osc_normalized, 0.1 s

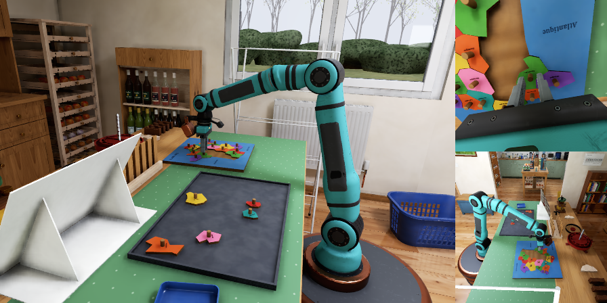R 692 -248 47, 0 0 -100, 2 100 0, 24. Camera 349 1089 527, 16 -93 -33, -98 -18 4

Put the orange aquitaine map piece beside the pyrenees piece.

[-0.036, 0.058, 0.047, 0.000, -0.002, 0.045, 0.56]
